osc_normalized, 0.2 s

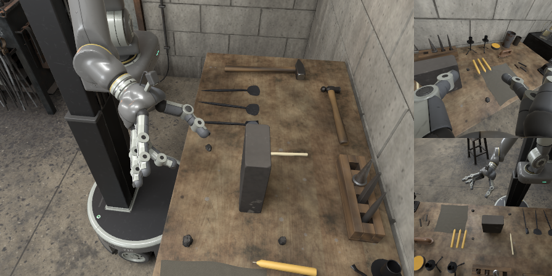R 368 -428 317, 78 -45 -44, -45 -89 10, 96, tips 0 -67 176, 30 125 157, 0 53 178, -30 125 157. Camera 487 -876 846, -10 67 -74, 99 13 -1

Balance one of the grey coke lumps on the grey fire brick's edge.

[-0.012, -0.088, -0.286, 0.071, 0.126, -0.077, -0.01, 0.000, 0.033, 0.005, 0.000, 0.000, 0.000, 0.000, -0.046, -0.056, 0.000, 0.000, 0.000]
